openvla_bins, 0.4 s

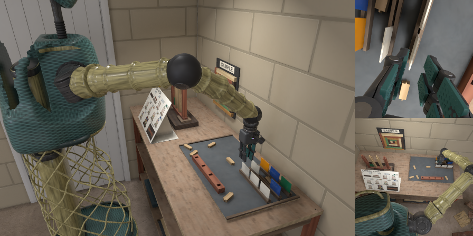R 345 189 1256, 1 89 45, -95 15 -28, 26. Base. Camera 1670, -2 -90 -44

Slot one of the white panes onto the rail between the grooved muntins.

130 138 127 128 128 128 59 128 128 128
